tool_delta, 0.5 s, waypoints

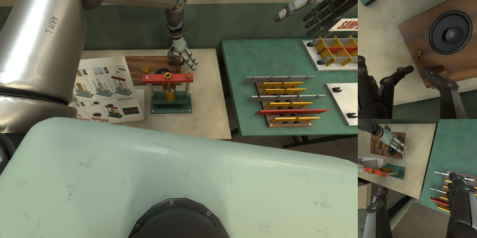R 318 201 362, -36 91 21, 91 29 29, 126, tips 0 -75 145, 23 74 147, 0 74 147, -23 74 147. L -4 517 544, 6 100 -3, -90 6 43, 16, tips 0 18 145, 23 -102 129, 0 -16 147, -23 -99 132. Base. Head 9 69. Camera 1346, 0 93 36, 100 0 0

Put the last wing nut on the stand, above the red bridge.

R501500500500500500500 L502503536500500499488t500494500i500500500m500505500r500497497 B500499500
